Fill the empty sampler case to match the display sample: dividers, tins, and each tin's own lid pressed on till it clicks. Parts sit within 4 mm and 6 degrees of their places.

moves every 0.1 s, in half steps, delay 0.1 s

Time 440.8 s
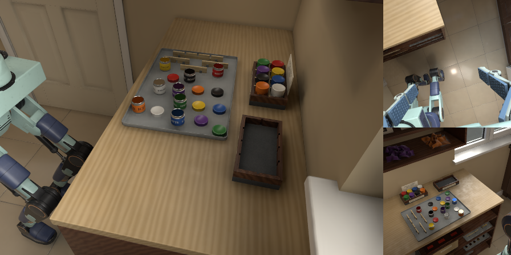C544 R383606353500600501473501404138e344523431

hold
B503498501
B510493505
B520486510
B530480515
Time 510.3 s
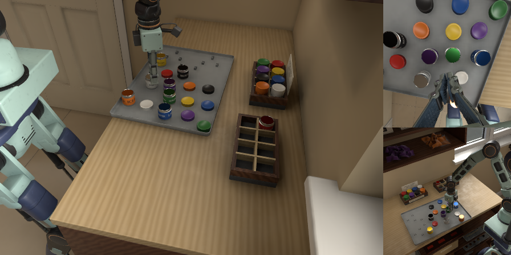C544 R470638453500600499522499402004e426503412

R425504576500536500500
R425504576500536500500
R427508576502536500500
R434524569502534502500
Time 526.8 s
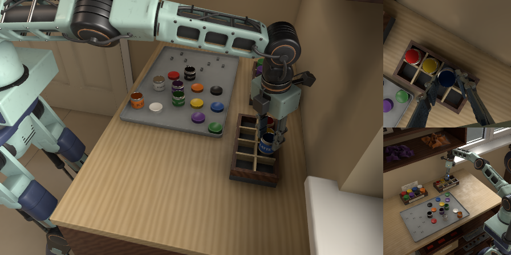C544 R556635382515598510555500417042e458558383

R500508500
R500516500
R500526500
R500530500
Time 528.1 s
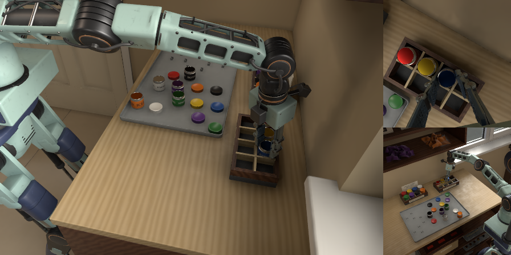C544 R555643382515598510555500417046e458561383

hold
R500484502
R498454502
R486444516
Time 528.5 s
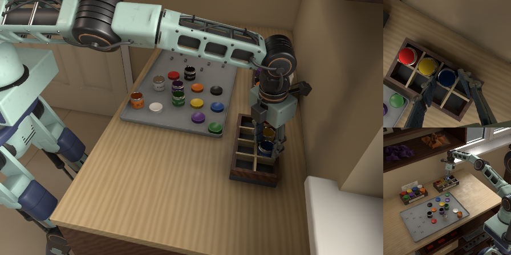C544 R556641382515598510555500417056e458561383

R462458537
R446478553
R435492563
R428502570
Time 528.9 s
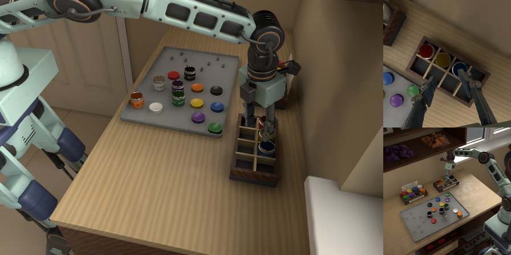C544 R547633391515598509555499417056e453544380

R425508574
R425508576e467442508
R427508576e471450514
R427508576e472452522
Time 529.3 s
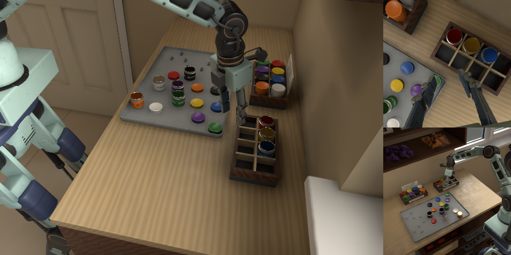C544 R533634405516598509555499417056e444528381

R425506576e475454527
R427506574e476460531
R427508574e478462535
R427508576e480466537
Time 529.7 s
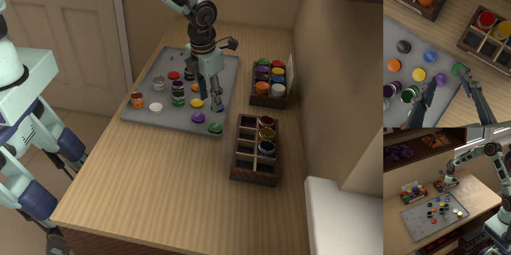C544 R515635423515598509555499417056e438517387

R427506576e481468539
R427506574
R427508574
R425508576
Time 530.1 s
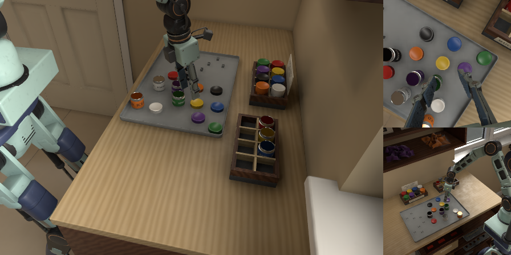C544 R501637437515598509555499417056e434510396

R427506576
R429506573
R429506573
R430508571500502502500
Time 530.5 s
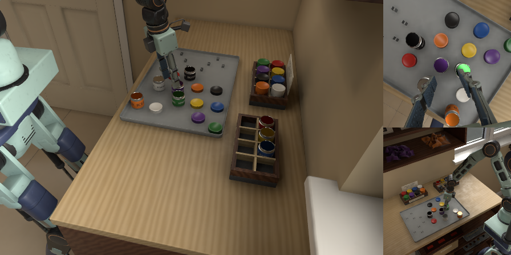C544 R483638455515598509555499417056e429505408

R446512555
R464514537
R482508518
R495502505
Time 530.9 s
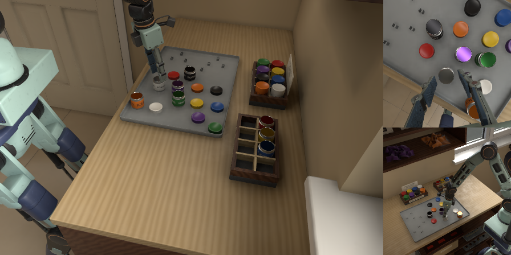C544 R473641466515599509555499416056e426503418

hold
hold
R502522500
R504540500
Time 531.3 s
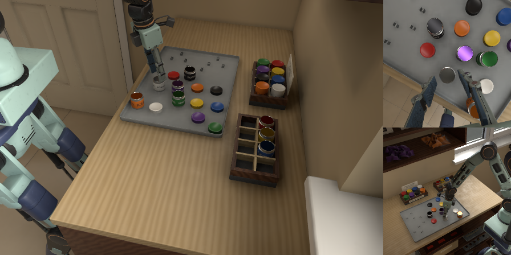C544 R473641466514599509555500416056e426503418

R504534500
R502516500502500498460
R500506498502500498460
R500504498500500500460
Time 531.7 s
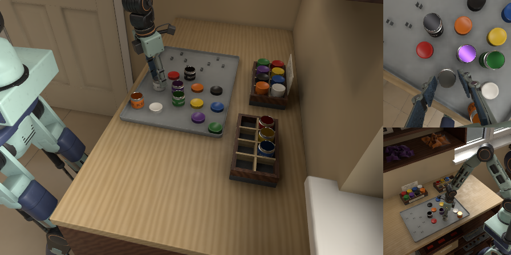C544 R473647465515598510555500416051e430506421

R500502500500500500460
R500500500500500500490
R500500500500500500490
R500502500500500500490
hold
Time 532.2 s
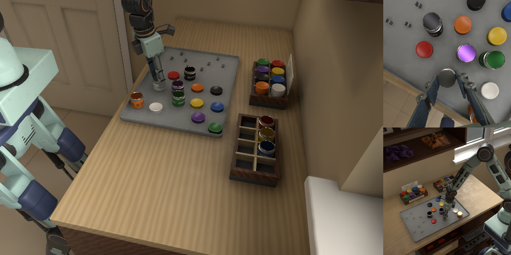C544 R473647465515598510554500416042e430506421

hold
hold
R500468500
R500432500
R503406496
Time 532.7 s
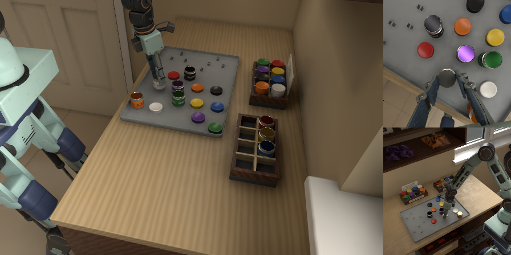C544 R473643465515598510555500416042e428505420

R510404485e454468451
R533432456
R553472427
R566496413500500502500
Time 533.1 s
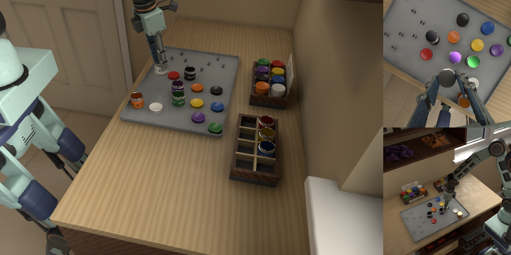C544 R478626459515598510555500416042e419498410

R567506407
R565508407
R565508407
R567508407
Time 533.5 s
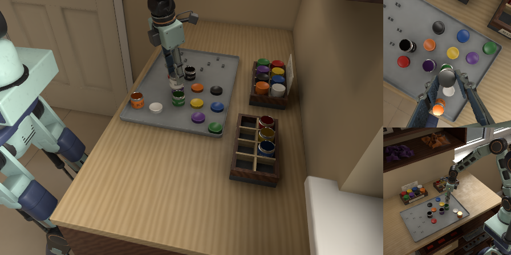C544 R490627442514598510555501416042e423501399

R567508407
R565508409
R565508409498498498500
R565508409e526542450
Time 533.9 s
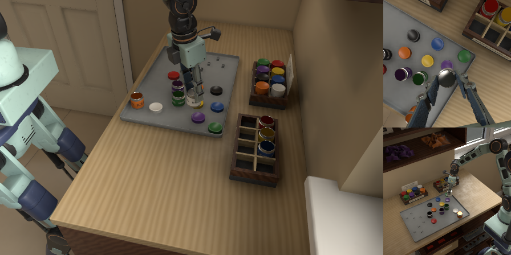C544 R507629420514598510555501416042e429508388

R565508409
R567506407
R567506409
R567508409
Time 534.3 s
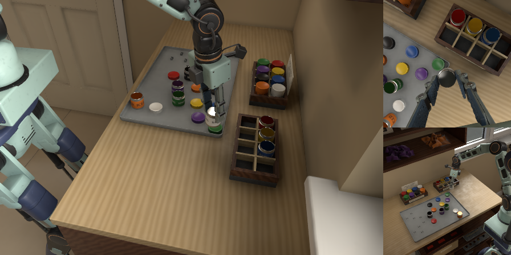C544 R521631400514598510556500417042e435518378

R565510409
R563508409
R568506413
R574506428
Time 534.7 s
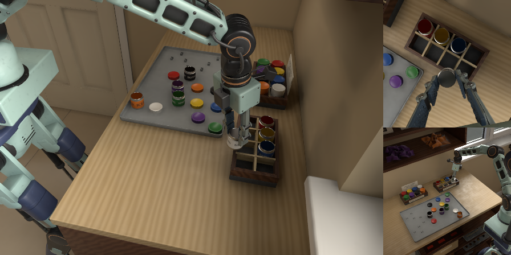C544 R535632380514598510556501417042e442531371

R578508444
R570510463
R554512481
R534508496
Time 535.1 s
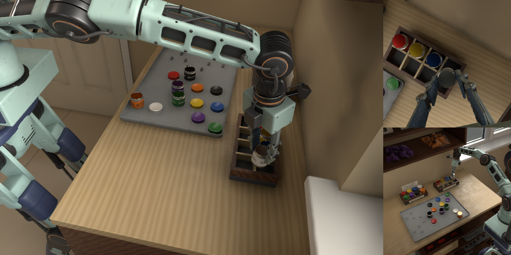C544 R550635369514598511556501417042e453551374

R516504500
hold
hold
hold
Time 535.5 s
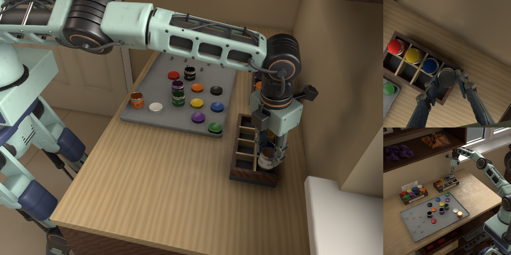C544 R553635369515598510555500417042e456559378

R500508502
R500518502
R500528500
R502530500
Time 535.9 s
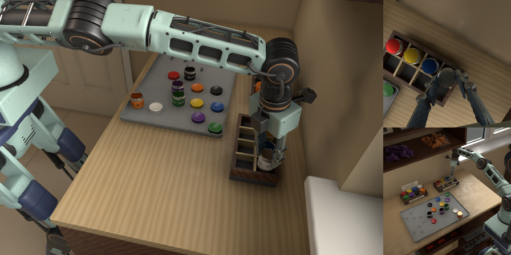C544 R553637369515598510555500417042e457560378

R500526500
R500518500
R500510500
hold
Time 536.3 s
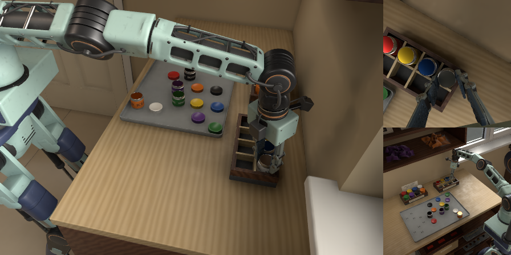C544 R553643369515598510555500417042e457562378

hold
R500502500500500500514
hold
hold
hold
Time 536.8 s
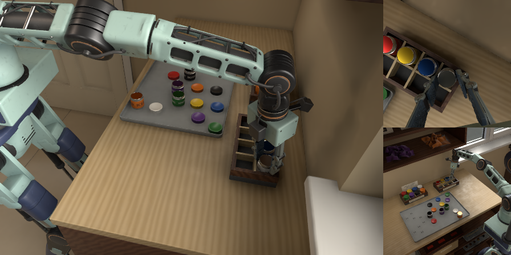C544 R553643369515598510555500417046e457562377

R498482502
R497454504
R486442518498498502500
R467458542
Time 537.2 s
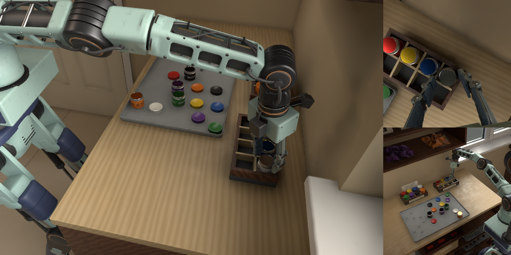C544 R553641369515598510555500417056e456559377

R449480563499498504500e464408484
R439494572499496504500e463416493
R435504579499496504500e469426506
R432510583497496506500e472436516
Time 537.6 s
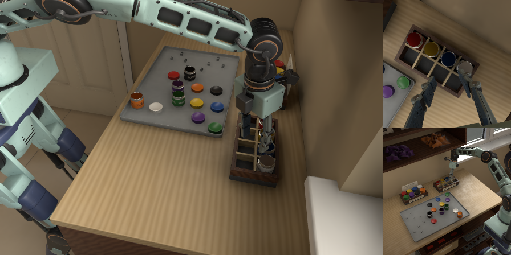C544 R543633381513599508557499418056e449541375

R432508583497496506500e478448521
R434508583499496506500
R432508583499496506500
R434508583497496506500
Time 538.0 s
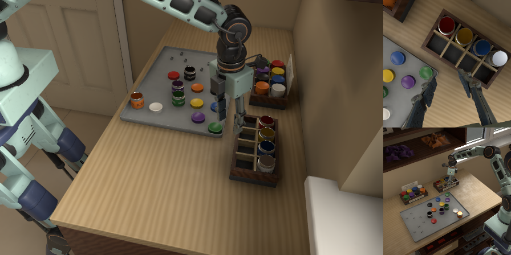C544 R528635399509599506559499420056e444528380

R434510583497496506500
R434510583499496506500
R434508581499496506500
R434506583497494506500
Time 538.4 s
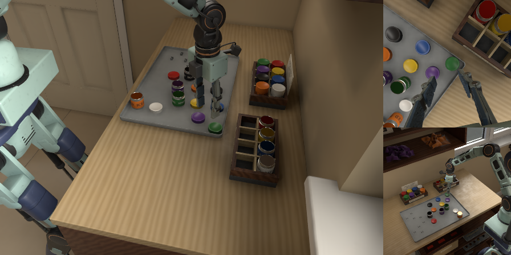C544 R514637417506600503562499421056e440519388

R434508583
R434508585499496504500
R437510576497496506500
R453514560
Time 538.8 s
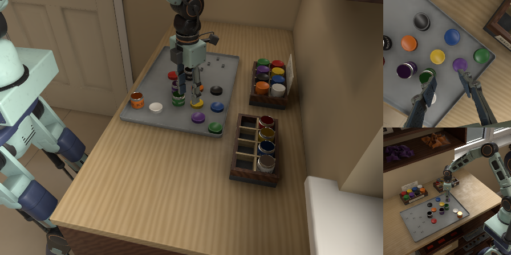C544 R499639435503600501564499423056e438514398

R469514538498498502500
R486508516
Re505504493
hold
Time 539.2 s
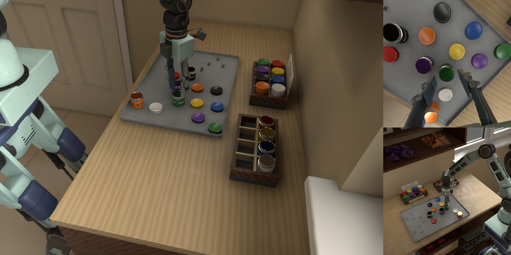C544 R492641444501600499565499424056e438513404

hold
R502520502500494502500
R504538501500488502500
R504534501
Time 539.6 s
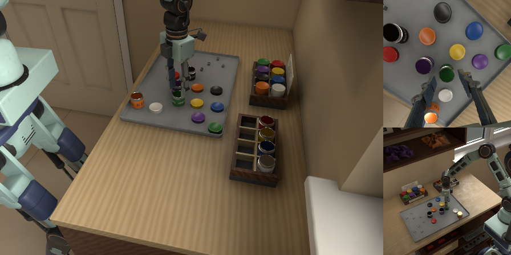C544 R492642444500600500567499425056e440515403

R500516500500496498460
R500506500500500498460
R500504498500500500460
R500502500500500500460
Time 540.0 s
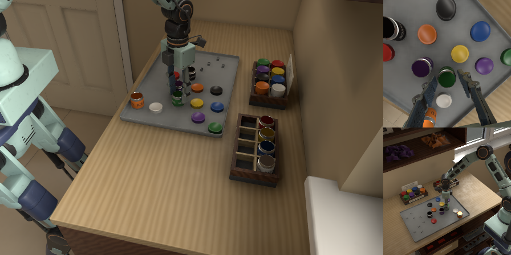C544 R493647444500600500570499428050e442518404

R500502498500500500490
R500502498500500500490
R500502498500500500490
hold
hold
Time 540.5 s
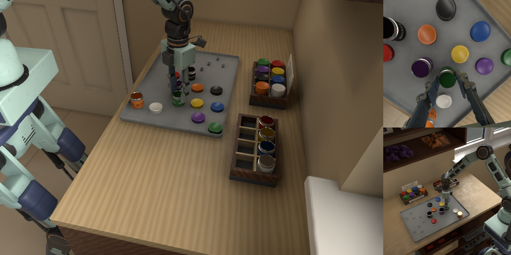C544 R493648444500600500570500428042e442518403

hold
R507470495500502500500
R521444487
R551446469500504500500
R581468454500508502500
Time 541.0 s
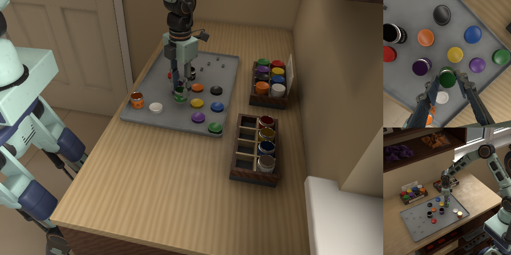C544 R495642443501600500569499428042e440515402

R596482446500510502500
R596486444500508500500
R598486443500508496500
R598488443500510496500
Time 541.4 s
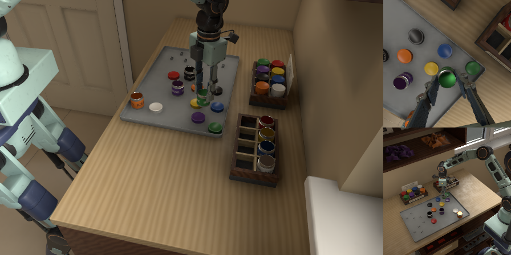C544 R516636430499600500564501423042e446523398

R598488443500510498500
R598488445500508498500
R591490450500508498500
R581490456498506496500
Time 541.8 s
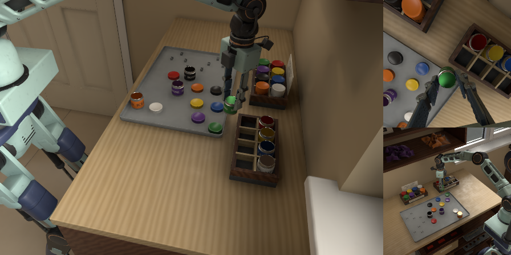C544 R537633418499600501559501419042e454537397

R564498464498506496500
R539514477
R519522490
R508512497
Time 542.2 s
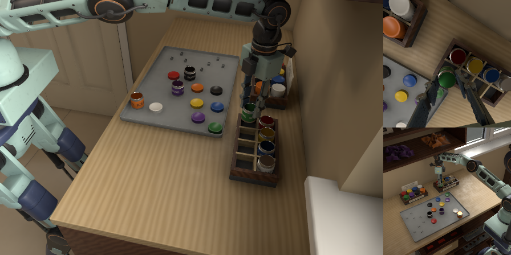C544 R548635412500600500556500417042e461554402

hold
hold
hold
hold
R500508500
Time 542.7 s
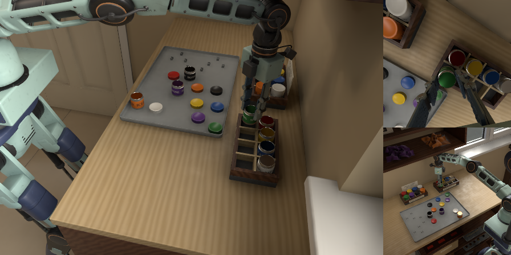C544 R548636412500600500556500417042e461555402

R500518498
R500526498
R500528500
R500526500
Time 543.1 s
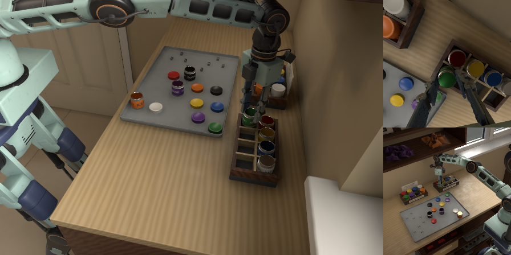C544 R548639411500600500556500417042e462556402

R500520500
R500510500
R500504500
R500500500
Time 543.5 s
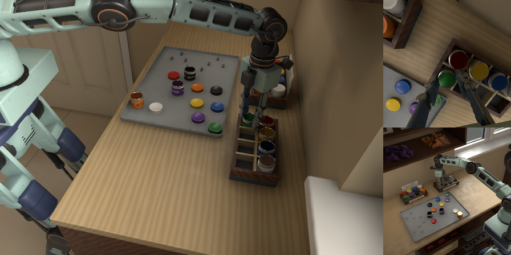C544 R548643411500600500556500417042e462558402

hold
R500500500500500500514
hold
hold
hold
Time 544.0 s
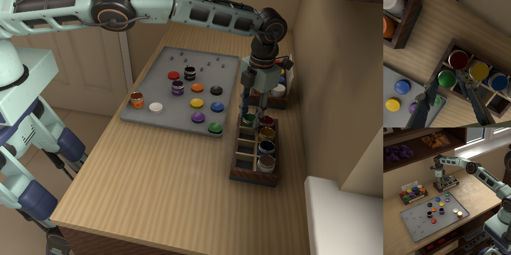C544 R548643411500600500556500417050e462558402

R500494500
R498466502
R495440505
R471440524e480432482
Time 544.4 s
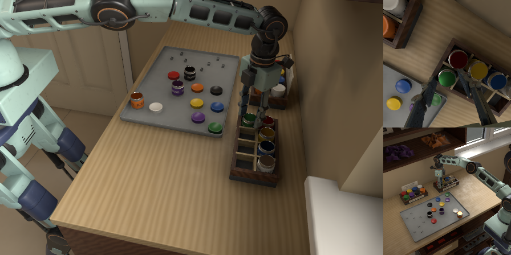C544 R548642411500600500556500417056e462557402

R445458547
R425482564
R416504571500502502500
R414516571
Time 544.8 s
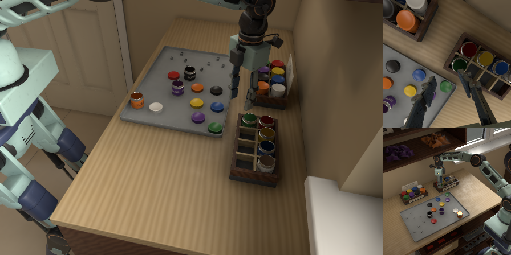C544 R538631420501600500556499417056e455539399

R414516571
R414514571
R414516573
R416516573
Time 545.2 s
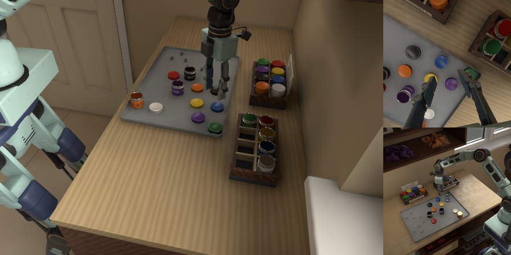C544 R522634434501600499555499417056e448525402

R414514573502502502500
R414514573
R420514569e481478529
R436518554e491488523
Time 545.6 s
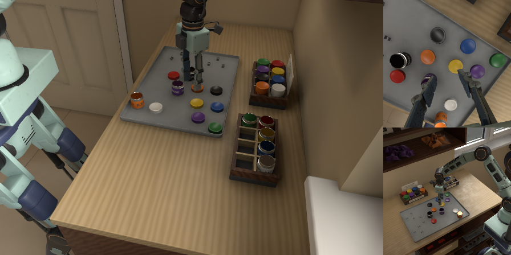C544 R501638451501600500554500416056e442517409

R454518538e496496519
R478512519
hold
hold
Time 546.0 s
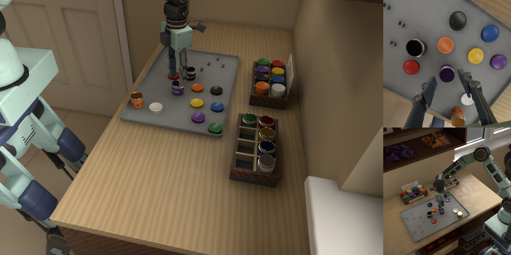C544 R491641460500600500554500416056e440515413

hold
R500520500
R502538498
R502536500
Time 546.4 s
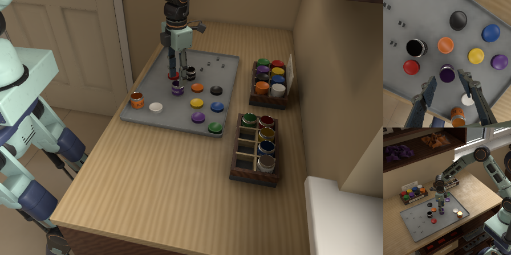C544 R491642460500600500554500416056e441516413

R502518500500500500460
R500506500500500498460
R500504500500500498460
R500502500500500500460
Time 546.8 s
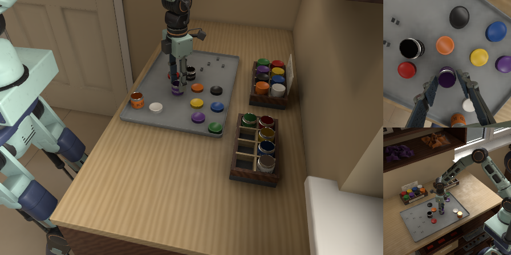C544 R491647460500600500554500416049e443519414

R500502500500500500490
R500502498500500500490
R500502500500500500490
hold
